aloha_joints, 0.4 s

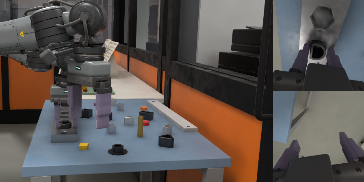R joints -7 -11 32 117 -19 -106 -46, 330 -376 152, 0 0 -100, 51 -86 0, 94. L joints -2 -2 -55 88 64 -87 81, 280 -12 41, 0 0 -100, 100 1 0, 42. Torso joints 588. Base. Camera 290 -1086 333, 20 97 -17, 98 -19 3
[-0.038, -0.034, -0.968, 1.538, 1.124, -1.516, 1.422, 0.45, -0.121, -0.192, 0.565, 2.046, -0.337, -1.855, -0.798, 1.00, 0.588, 0.000, 0.000, 0.000]

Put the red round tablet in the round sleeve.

[0.079, 0.048, -1.086, 1.616, 1.175, -1.674, 1.427, 0.45, -0.122, -0.192, 0.567, 2.046, -0.337, -1.855, -0.800, 1.00, 0.588, 0.000, 0.000, 0.000]
